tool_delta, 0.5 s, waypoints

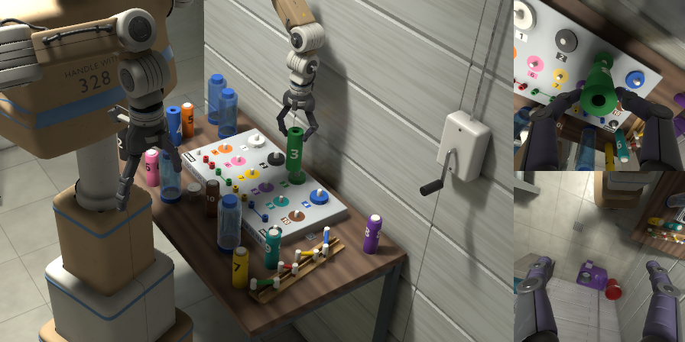R -163 864 1069, 0 100 0, 61 0 80, 126, tips 0 -74 146, 0 74 147. L 157 1206 1737, -1 100 0, 91 1 -42, 38, tips 0 27 145, 0 -28 146. Base. Camera 1410, 2 61 79, 100 -4 0

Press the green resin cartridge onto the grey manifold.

R500500500500500500500 L513508503499501493485t500480493i500528490
